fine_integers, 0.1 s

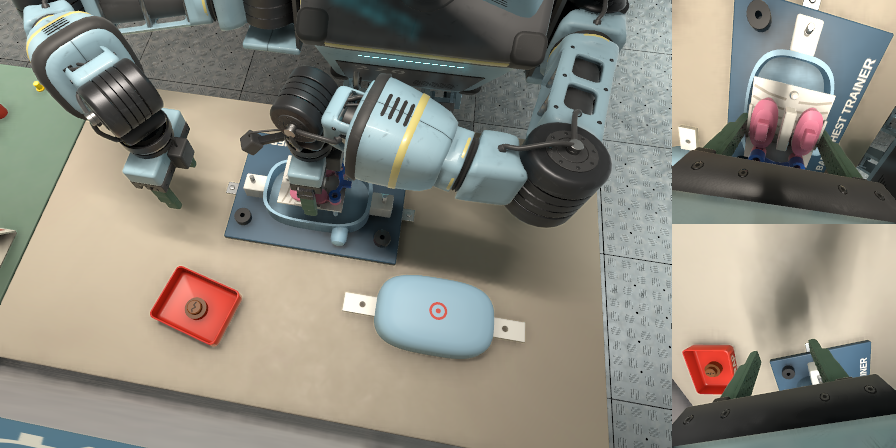R 402 -341 104, 1 0 -100, -100 1 -1, 67. L 356 -127 76, 0 1 -100, -100 1 0, 90. Base. Camera 692 -25 741, -37 -8 -92, -17 99 -2
40185,-34114,10383,-22012,22322,-109,6710,35551,-12725,7609,-22112,22242,95,9049,0,0,0

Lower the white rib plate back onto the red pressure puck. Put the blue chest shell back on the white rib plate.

40181,-34105,10386,-22028,22329,-120,6710,35547,-12723,7099,-22116,22241,87,8784,8,0,1
